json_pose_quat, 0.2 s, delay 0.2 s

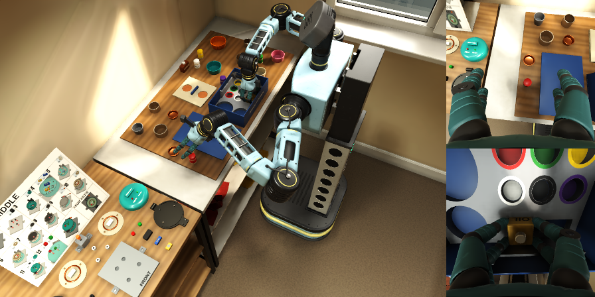R 347 -19 53, -3 -2 -100, -2 -100 2, 34, tips 19 -25 130, 19 25 130, -19 25 131, -19 -25 130. L 403 417 211, 61 5 -79, 9 -100 0, 112, tips 19 66 131, 19 -66 131, -19 -66 131, -19 66 131. Base. Camera -178 1031 1316, 32 -47 -82, -88 -47 -7
{"right": {"position": [0.347, -0.019, 0.053], "rotation": [0.010, 1.000, -0.008, -0.017], "gripper": 0.034, "thumb": [0.019, -0.025, 0.130], "index": [0.019, 0.025, 0.130], "middle": [-0.019, 0.025, 0.131], "ring": [-0.019, -0.025, 0.130]}, "left": {"position": [0.403, 0.417, 0.211], "rotation": [0.013, -0.945, -0.042, -0.324], "gripper": 0.112, "thumb": [0.019, 0.066, 0.131], "index": [0.019, -0.066, 0.131], "middle": [-0.019, -0.066, 0.131], "ring": [-0.019, 0.066, 0.131]}, "base": [0.000, 0.000, 0.000]}

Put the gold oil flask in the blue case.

{"right": {"position": [0.346, -0.019, 0.051], "rotation": [0.001, 1.000, -0.008, -0.008], "gripper": 0.019, "thumb": [0.019, -0.022, 0.129], "index": [0.019, 0.016, 0.127], "middle": [-0.019, 0.016, 0.127], "ring": [-0.019, -0.016, 0.127]}}
